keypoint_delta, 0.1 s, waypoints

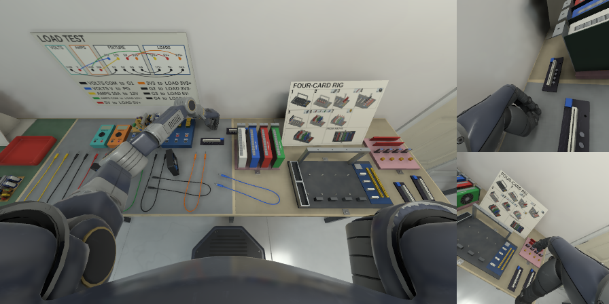R 661 311 130, 0 100 0, 0 0 100, 96, tips 15 -12 123, 24 105 124, 6 106 125, -10 40 66, -21 39 60. L -80 621 555, 1 100 0, -72 0 -70, 0, tips 15 -42 121, 25 -51 126, 4 -51 125, -10 -41 61, -21 -40 55. Base. Head 0 57. Camera 647, 0 84 54, 100 0 0

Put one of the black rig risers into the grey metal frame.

R499500500501500500501499500t500500500i499500500m500500500r500500500l499500500 L518488498490500484510500518t500514502i501487501m501485502r500500501l501502503 B500500500 E499500
